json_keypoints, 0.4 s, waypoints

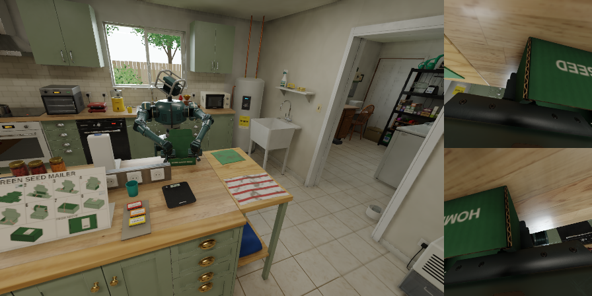R 448 -55 24, -58 4 -82, -7 -100 0, 9. L 462 155 25, -59 5 -81, -8 -100 0, 9. Base. Camera 1848 -84 770, -86 30 -42, 30 95 6
{"right": {"points": [517.7, -59.0, 122.0, 449.4, -40.0, 24.1, 447.4, -69.4, 24.2]}, "left": {"points": [532.3, 149.3, 122.0, 460.7, 140.3, 25.0, 463.0, 169.5, 25.1]}, "base": [0.0, 0.0, 0.000]}

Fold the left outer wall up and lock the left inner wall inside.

{"right": {"points": [518.5, -59.4, 113.0, 445.9, -33.0, 18.5, 442.9, -77.3, 18.9]}, "left": {"points": [531.3, 149.5, 111.5, 456.1, 134.4, 16.8, 459.8, 177.1, 16.8]}, "base": [-0.1, -0.1, 0.000]}
